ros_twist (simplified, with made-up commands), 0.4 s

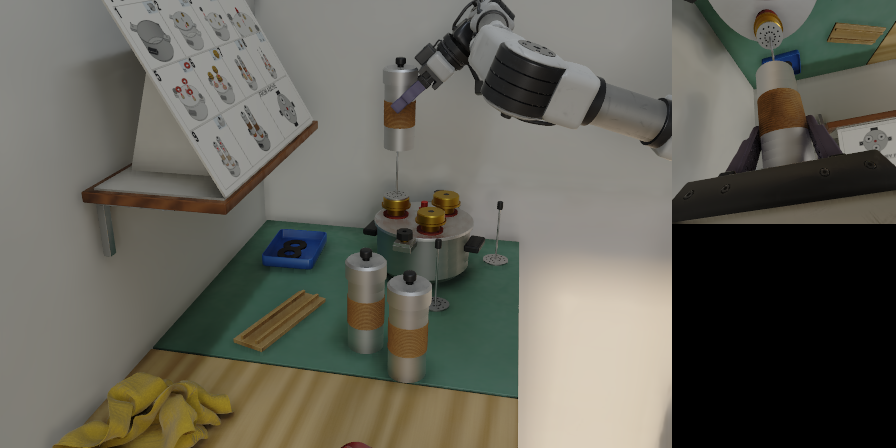R 812 -191 342, 71 9 -70, -13 99 -1, 59. Base. Camera 466 1092 633, 33 -86 -38, -94 -35 -1

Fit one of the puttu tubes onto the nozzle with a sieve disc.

twist: {linear: {x: 0.001, y: -0.001, z: -0.179}, angular: {x: 0.00, y: 0.00, z: 0.00}}
gripper: {position: 0.049}
cmd_vel: {linear: {x: 0.000, y: 0.000}, angular: {z: 0.000}}
